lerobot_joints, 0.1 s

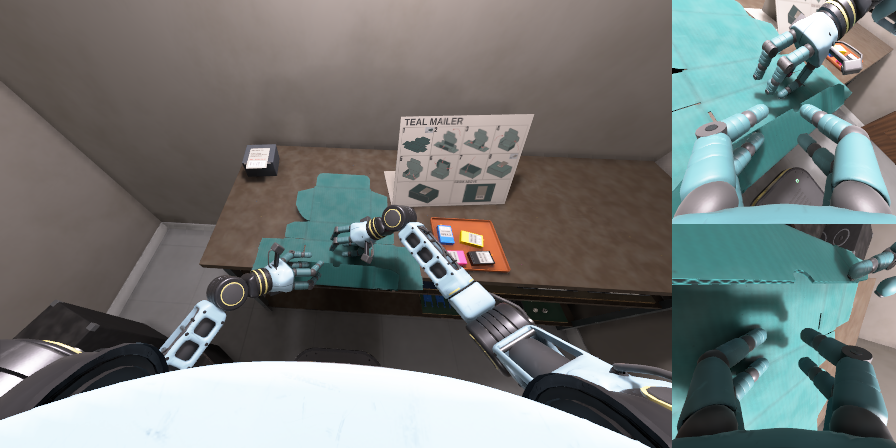R joints 22 15 -37 82 61 -70 -63, 451 14 832, 1 67 -75, 0 75 67, 34, tips 19 -25 131, 19 25 131, -19 25 131, -19 -26 131. L joints -31 25 -11 125 57 -40 61, 359 86 881, 53 -69 -49, -63 -71 31, 32, tips 19 24 131, 19 -24 131, -19 -31 132, -19 24 131. Torso joints 766. Base. Head 4 56. Camera 116 6 1454, 56 3 -83, 6 -100 0
{"right_j1.pos": 21.8, "right_j2.pos": 14.7, "right_j3.pos": -37.1, "right_j4.pos": 82.1, "right_j5.pos": 60.8, "right_j6.pos": -69.8, "right_j7.pos": -62.9, "right_grip.pos": 31, "right_thumb_x.pos": 18.9, "right_thumb_y.pos": -25.4, "right_thumb_z.pos": 131.2, "right_index_x.pos": 18.6, "right_index_y.pos": 24.9, "right_index_z.pos": 131.3, "right_middle_x.pos": -18.6, "right_middle_y.pos": 24.6, "right_middle_z.pos": 131.1, "right_ring_x.pos": -18.6, "right_ring_y.pos": -25.9, "right_ring_z.pos": 130.9, "left_j1.pos": -31.2, "left_j2.pos": 25.3, "left_j3.pos": -11.1, "left_j4.pos": 125.1, "left_j5.pos": 57.4, "left_j6.pos": -40.0, "left_j7.pos": 60.5, "left_grip.pos": 28, "left_thumb_x.pos": 18.8, "left_thumb_y.pos": 24.1, "left_thumb_z.pos": 131.2, "left_index_x.pos": 18.6, "left_index_y.pos": -23.9, "left_index_z.pos": 130.7, "left_middle_x.pos": -18.6, "left_middle_y.pos": -31.3, "left_middle_z.pos": 132.4, "left_ring_x.pos": -18.6, "left_ring_y.pos": 23.8, "left_ring_z.pos": 131.2, "t1.pos": 765.6, "forward.pos": 0.0, "left.pos": 0.0, "turn_left.pos": 0.0, "pan.pos": 3.6, "tilt.pos": 56.3}

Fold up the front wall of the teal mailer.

{"right_j1.pos": 23.1, "right_j2.pos": 13.7, "right_j3.pos": -37.0, "right_j4.pos": 78.6, "right_j5.pos": 61.4, "right_j6.pos": -69.4, "right_j7.pos": -64.9, "right_grip.pos": 50, "right_thumb_x.pos": 19.5, "right_thumb_y.pos": -47.0, "right_thumb_z.pos": 132.2, "right_index_x.pos": 18.6, "right_index_y.pos": 25.3, "right_index_z.pos": 131.4, "right_middle_x.pos": -18.6, "right_middle_y.pos": 25.3, "right_middle_z.pos": 131.4, "right_ring_x.pos": -18.6, "right_ring_y.pos": -38.9, "right_ring_z.pos": 133.9, "left_j1.pos": -11.9, "left_j2.pos": 30.3, "left_j3.pos": -9.0, "left_j4.pos": 108.5, "left_j5.pos": 85.5, "left_j6.pos": -53.2, "left_j7.pos": 60.4, "left_grip.pos": 29, "left_thumb_x.pos": 18.8, "left_thumb_y.pos": 24.6, "left_thumb_z.pos": 130.8, "left_index_x.pos": 18.6, "left_index_y.pos": -23.9, "left_index_z.pos": 130.6, "left_middle_x.pos": -18.6, "left_middle_y.pos": -33.1, "left_middle_z.pos": 132.5, "left_ring_x.pos": -18.6, "left_ring_y.pos": 24.0, "left_ring_z.pos": 131.2, "t1.pos": 764.6, "forward.pos": -0.1, "left.pos": 0.0, "turn_left.pos": 0.0, "pan.pos": 3.6, "tilt.pos": 56.3}
